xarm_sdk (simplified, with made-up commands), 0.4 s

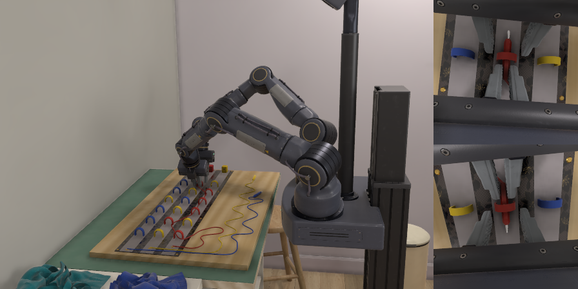R 536 -266 843, 1 21 -98, 100 -2 0, 41. L 537 -224 841, -1 -53 -85, -100 2 0, 10. Base. Camera 64 1595 1478, 20 -95 -25, -98 -20 -3
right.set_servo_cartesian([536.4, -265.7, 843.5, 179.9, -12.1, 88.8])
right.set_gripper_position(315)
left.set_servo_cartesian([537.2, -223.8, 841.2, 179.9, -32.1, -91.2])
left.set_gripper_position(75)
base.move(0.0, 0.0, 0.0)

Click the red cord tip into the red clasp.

right.set_servo_cartesian([536.7, -269.0, 843.3, 179.9, -11.1, 88.9])
left.set_servo_cartesian([537.5, -226.7, 841.8, 180.1, -32.3, -91.2])
left.set_gripper_position(6)
